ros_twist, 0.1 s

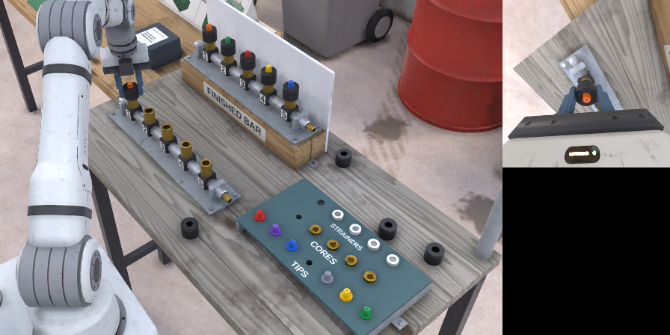R 440 530 103, 0 0 -100, 92 -40 0, 36. Base. Camera -29 -668 1048, 41 59 -70, 82 -58 -1

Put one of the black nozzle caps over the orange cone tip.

twist: {linear: {x: 0.000, y: 0.000, z: 0.000}, angular: {x: 0.00, y: 0.00, z: 0.00}}
gripper: {position: 0.047}
cmd_vel: {linear: {x: 0.000, y: 0.000}, angular: {z: 0.00}}
